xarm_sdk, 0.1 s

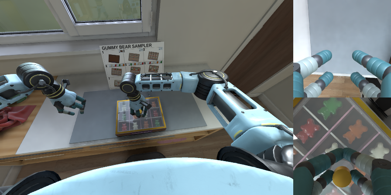R 368 -7 80, -18 -18 -97, -72 70 0, 0, tips 18 -3 130, 19 7 131, -19 18 131, -19 -19 131. L 386 309 158, 0 0 -100, 7 -100 0, 27, tips 19 21 131, 19 -22 131, -19 -21 131, -19 21 131. Base. Camera 124 -6 593, 56 -7 -83, -11 -99 0
right.set_servo_cartesian([367.8, -7.0, 79.8, -180.0, -14.9, -134.3])
right.set_gripper_position(0)
right.move_thumb(18.4, -3.0, 129.7)
right.move_index(18.6, 6.6, 130.5)
right.move_middle(-18.6, 18.4, 131.0)
right.move_ring(-18.6, -19.0, 130.5)
left.set_servo_cartesian([386.4, 308.7, 158.1, -179.9, 0.1, 4.2])
left.set_gripper_position(206)
left.move_thumb(18.6, 21.4, 130.8)
left.move_index(18.6, -21.9, 130.9)
left.move_middle(-18.6, -21.1, 131.5)
left.move_ring(-18.6, 20.9, 131.2)
base.move(0.0, 0.0, 0.0)

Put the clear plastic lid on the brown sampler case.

right.set_servo_cartesian([367.5, -7.8, 79.9, -180.0, -14.9, -134.3])
right.move_thumb(18.4, -2.5, 126.7)
right.move_index(18.6, -1.4, 123.5)
right.move_middle(-18.6, 3.4, 124.0)
right.move_ring(-18.6, -4.5, 124.5)
left.set_servo_cartesian([386.4, 308.5, 158.3, -179.9, 0.1, 4.2])
left.set_gripper_position(207)
left.move_thumb(18.6, 21.2, 130.7)
left.move_index(18.6, -22.2, 131.7)
left.move_middle(-18.6, -21.2, 131.4)
left.move_ring(-18.6, 21.2, 131.3)
base.move(0.0, 0.1, 0.0)
